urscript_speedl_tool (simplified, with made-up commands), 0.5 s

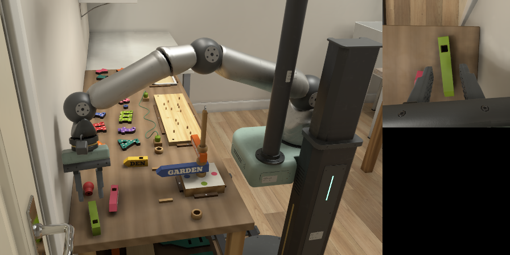R -230 593 718, 10 95 -29, -95 0 -32, 37. Base. Camera 679, 2 48 88, 100 -4 0

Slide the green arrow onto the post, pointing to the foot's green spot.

speedl(in_tool([0.001, 0.001, 0.010, 0.00, 0.00, 0.00]), a=5)
rq_move(168)
set_base([0.000, 0.000, 0.000])
